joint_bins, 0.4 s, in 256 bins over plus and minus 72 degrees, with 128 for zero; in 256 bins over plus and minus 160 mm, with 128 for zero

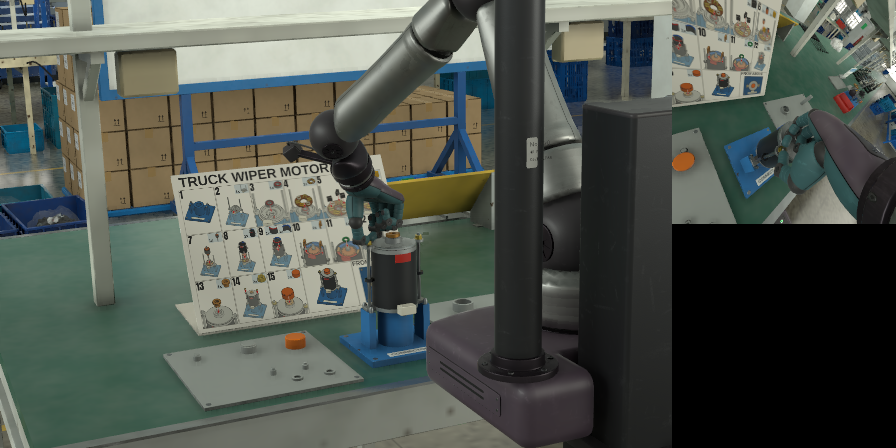R joints -7 31 17 99 -58 57 112, 560 61 180, 1 -1 -100, 57 -82 2, 0, tips 17 35 106, 19 57 108, 6 44 69, -10 41 61, -21 40 56. Torso joints 695. Base. Camera -1074 770 662, 90 -36 -24, -38 -93 -3

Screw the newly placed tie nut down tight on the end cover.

128 128 128 128 128 128 128 16 128 126 129 127 131 128 128 128 131 128 128 130 128 128 129 128 128 128 128
